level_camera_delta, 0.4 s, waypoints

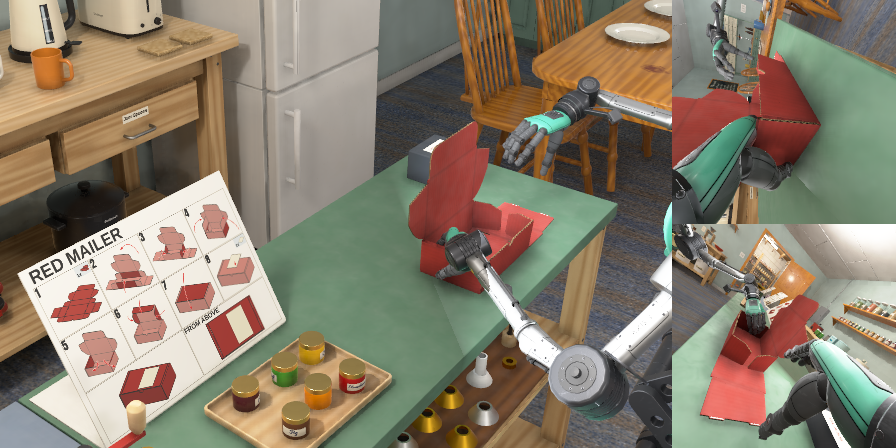R 440 873 1762, -39 87 -31, -68 -50 -54, 96, tips 15 -12 123, 21 104 125, 4 107 126, -13 106 122, -28 104 103. L 226 968 1473, -43 80 42, -57 12 -81, 5, tips 12 -38 123, 21 -57 123, 5 -58 124, -13 -60 122, -27 -62 109. Base. Camera 1805, 1 50 86, 100 -1 0

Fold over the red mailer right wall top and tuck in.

R501513496499501500486t500511502i500489501m500488500r500489500l500490505 L499514500499500500496t503486495i500504499m500503499r500502499l500500500 B500500500
